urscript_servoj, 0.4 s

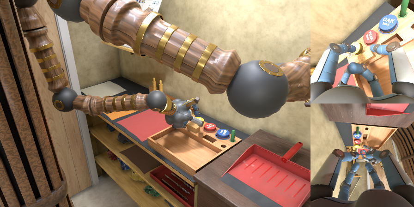R joints 72 67 -87 83 107 -87 -132, 643 -412 1089, -7 64 -76, -76 46 46, 35, tips 0 -28 179, 28 0 179, 0 27 179, -27 0 179. L joints -29 4 -25 96 -39 -73 154, 592 -139 898, 75 3 -66, 9 -99 5, 75, tips 0 45 179, 40 0 179, 0 -49 179, 26 0 114. Torso joints 521. Base. Camera -171 -857 1531, 54 71 -46, 78 -63 -5
servoj([1.2629, 1.1718, -1.5219, 1.4409, 1.8670, -1.5222, -2.3105]) # right
rq_move(209) # right
set_thumb([0.000, -0.028, 0.179]) # right
set_index([0.028, 0.000, 0.179]) # right
set_middle([0.000, 0.027, 0.179]) # right
set_ring([-0.027, 0.000, 0.179]) # right
servoj([-0.5028, 0.0785, -0.4436, 1.6724, -0.6876, -1.2745, 2.6822]) # left
rq_move(158) # left
set_thumb([0.000, 0.045, 0.179]) # left
set_index([0.040, 0.000, 0.179]) # left
set_middle([0.000, -0.049, 0.179]) # left
set_ring([0.026, 0.000, 0.114]) # left
set_torso([0.521])
set_base([0.000, 0.000, 0.0000])

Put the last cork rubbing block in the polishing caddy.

set_thumb([0.000, -0.028, 0.178]) # right
set_index([0.027, 0.000, 0.178]) # right
set_ring([-0.027, 0.000, 0.178]) # right
servoj([-0.4402, -0.0739, -0.3884, 1.9204, -0.6532, -1.2681, 2.4577]) # left
rq_move(157) # left
set_index([0.039, 0.000, 0.179]) # left
set_middle([0.000, -0.050, 0.179]) # left
set_base([0.000, 0.000, 0.0003])
